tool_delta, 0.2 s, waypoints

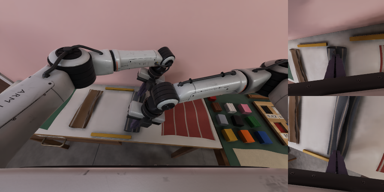R -48 442 168, -40 92 3, 91 40 -6, 3. L -23 441 359, -41 91 3, 91 41 -6, 3. Base. Head 0 52. Camera 1275, 0 79 61, 100 0 0

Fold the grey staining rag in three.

R500500500500500500535 L500500500500500500535 B500500500
